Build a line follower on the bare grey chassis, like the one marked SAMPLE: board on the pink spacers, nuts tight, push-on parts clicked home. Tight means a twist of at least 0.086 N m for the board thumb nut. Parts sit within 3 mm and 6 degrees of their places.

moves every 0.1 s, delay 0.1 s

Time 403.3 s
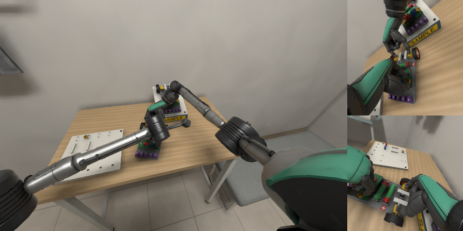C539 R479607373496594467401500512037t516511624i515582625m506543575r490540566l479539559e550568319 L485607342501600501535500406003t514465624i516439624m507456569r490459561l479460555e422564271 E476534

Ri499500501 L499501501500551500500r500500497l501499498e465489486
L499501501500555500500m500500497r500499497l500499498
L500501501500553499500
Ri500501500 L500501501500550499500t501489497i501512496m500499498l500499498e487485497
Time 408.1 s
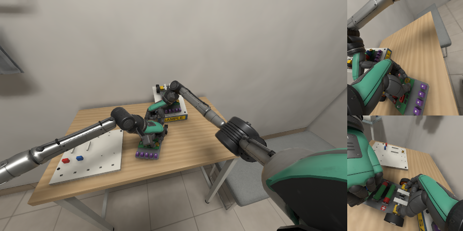C539 R479607373496594467401500512037t516512625i515583626m506543575r490540566l479539559e550568319 L485607342500600501426501433008t516469624i515435625m507457566r490459559l478460554e408557266 E476534

L500500501500492500500i500499500r500500504l501501504
L500501501499474500500i500499500m500500502e500507497
Ri501500501 L501501501499459500500t500501501r500500502
Ri501500501 L502500501500450500500m499500502r500500502l500500501
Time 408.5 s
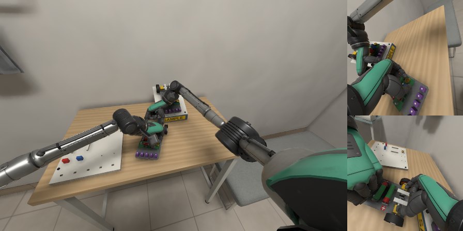C539 R479607373496594467401500512037t516511625i514583625m506543575r490540566l479539559e550568319 L485608342500600500444500417011t516471624i515434625m507457570r490459564l479461558e408558266 E476534

L501500502500445500500t500498500i500503500m499500504r500501502l500500501
L501500502500443500500t500494500i500505500
L501500502500446501500i500505500e538508516
L501500501501466501500t500499500i500502500
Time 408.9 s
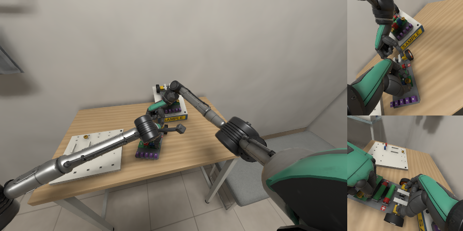C539 R479607373496594467401500512037t516511625i515583626m506543575r490540566l479539559e550568319 L485607342502600500509500400008t516470624i515436626m506457573r490460566l479461559e416563268 E476534

L500500501500491501500t500495498i501506498m500500499r500500499l500500499
L499501500500520501500t501490496i502512496m500500497r500500497l501500497
Ri500499499 L498501500500542501500t500491497i501510497
Rt496501499 L498501500500553500500t500494498i501507498m500500497r500500497l501499497e465488486
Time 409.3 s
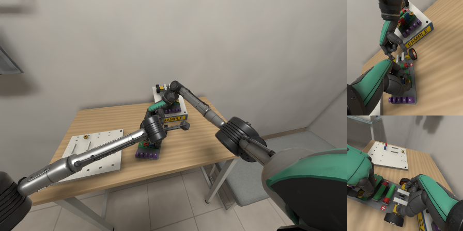C539 R479607373496594467401500512037t516512625i515583626m506543575r490540566l479539559e550568319 L486607342501600501518501402003t516466623i516439625m506457572r490460564l479461558e420564270 E476534

L499501501500555500500t499493498i501508497m500500497r500500497l501500497
L499501501500552500500t499492498i501510497m500500497e480484494
Ri500500501 L499501501500549499500t500491497i502511496r500500498l500500498
Ri500501501 L499500502500536498500t500496499i501505499r500500499l500499500e495491500
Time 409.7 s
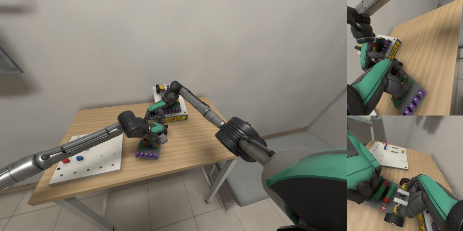C539 R479607373496594467401500512037t516511624i515582625m506543575r490540566l479539559e550568319 L486607342499600500445500416003t516466624i516439625m506457568r491460561l480461555e409558266 E476534

Rt496502501 L498500502500517498500t501500500i500499500m500500502r500500501l500500501
L499501501500493499500t500501500i500498500m500500502e500509496
L500501500500469500500t500501500i500498500e506525493
L500501501499453500500t499501500i500498500
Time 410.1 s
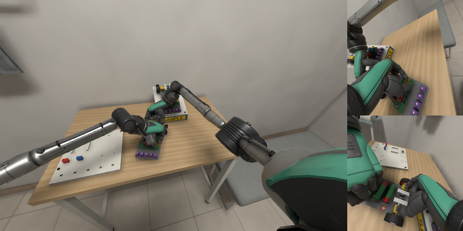C539 R479607373495594467401499512037t516511624i515582626m506543575r490540566l479539559e550568319 L485608342501600500435501424006t517467624i516437625m506457570r491460561l479461555e408557266 E476534

Rt496502500 L500500502500446500500
L500500502500444501500t498501500i499499500m500500504r499500505l500500504e526509512
L501500501500443501500t499497499i500504499m500500503r499500504
L501499502500454501500t500492498i501509498m500499500r499499500l500499501
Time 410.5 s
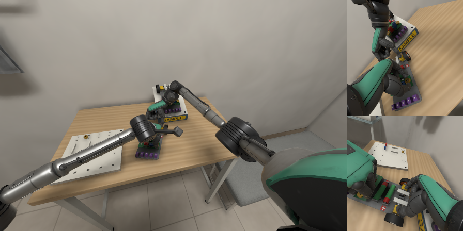C539 R479607373496594467401500512037t516511624i515582626m506543575r490540566l479539559e550568320 L485607342501600500507500400007t515468624i516435625m506457572r490460564l479461557e415565267 E476534

L501499501501476501500t500498501i500503501m500500502r500500501l500500501
L500500501500503501500t500499500i500501500m500500501e498496501
L500501501499530501500t501494498i500506498m500500499r500500499l500500499e476491493
Ri499501500 L499501501499548500500t502489496i502512495m500500497r500500497l501500497
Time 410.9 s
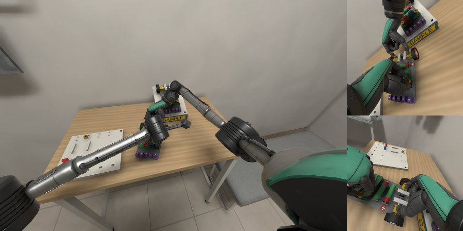C539 R479607373496594467401500512036t516512624i515583626m506543575r490540566l479539559e550568319 L485607342501600501528501404005t515467624i516437626m506457574r490460565l479461559e422567270 E476534

Rt496501500 L499501500500555500500t501489496m500500497
L499501500501555499500t500488496i502512496m500500497r500500497l501499498
L499501501500552499500t499489497m500500497r500500497l501499498e482483496
L499501502500545499500t499493498i501508498m500500498r500500498l500500499
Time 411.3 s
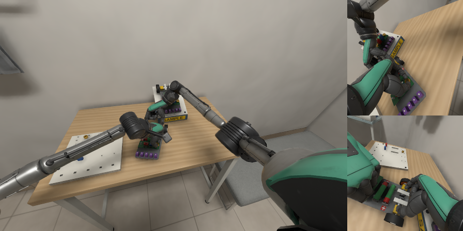C539 R479607373496594467401499512037t516511624i515582626m506543575r490540566l479539559e550568319 L486607342500600500453500412002t517464623i516439624m506456570r490460562l479460556e411562265 E476534

L499501502501527499500t500498499i501502499m500500501r500500501l500501500
L499501502500507499500t500501500i501499500m500500502l500501501
Ri500501499 L499501502499481499500i500498500r500500502l500500501
L500501501499462500500t499500500
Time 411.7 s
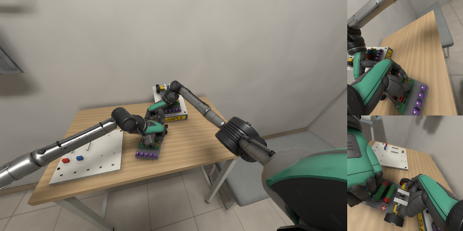C539 R479607373496594467401500512037t516511624i515583626m506543575r490540566l479539559e550568320 L485607342500600500430500428004t518466623i516438624m506456570r490460562l479461555e409559266 E476534

L500501501500451500500
Ri500499500 L501501501500446500500t498502501i499498501m500500504r500500504l500500504
L501501501500444500500t499497499i500503499m500500503r500500503l500500503
L501500502500445501500t499491498i501509498m500500499r500499499l501500500
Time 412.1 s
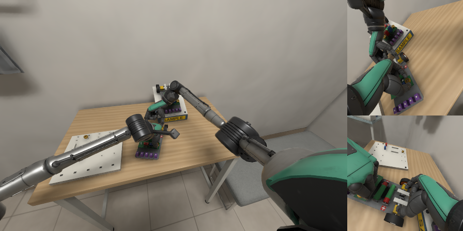C539 R479607373496594467401500512037t516511624i515583625m506543575r490540566l479539559e550568320 L485607342501600500485500401006t517467624i516436625m506456571r490460563l478461557e412562267 E476534

Ri500500501 L501499502500462501500t500487496i501513496r500500497
L501500501500486501500i501511497m500500497r500500497l501499497
L500501501500515501500t503487496m500500497r500500497
L499501501500539501500t503491498i501506499m500500497l500500498e471492490
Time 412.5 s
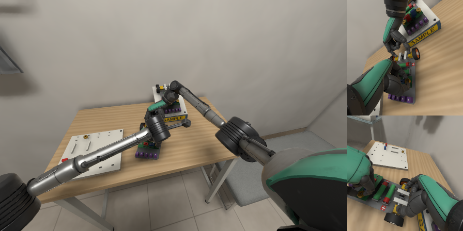C539 R479607373495594467401499512036t516512624i515582626m506543575r490540566l479539559e550568319 L486607342501600501535501406003t514465623i515438624m507456570r490460562l479460556e423566270 E476534

L498502500499552500500t503495499i501503500m500500497r500500497l500500498
Ri501500500 L499502501499555500500r500499498
Rt496501500 L500501501500553499500
L500501501500550499500t498493498i501508497e486483498
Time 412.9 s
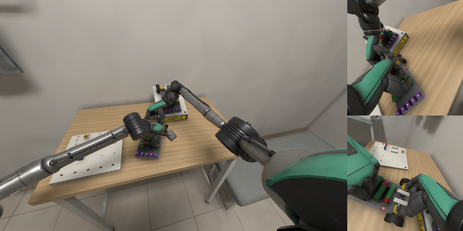C539 R479607373495594467401499512037t516511624i515582626m506543575r490540566l479539559e551568320 L486607342500600500473500404003t518465624i516437625m507456567r490460559l479460554e412562266 E476534

Rt496501500 L499500502501539499500t498496499i500505499
L498500503501521499500t500501500i500499500r500501500
Lt500502500i500497501
Ri499500499 L499501502499502499500t499502500i500497500
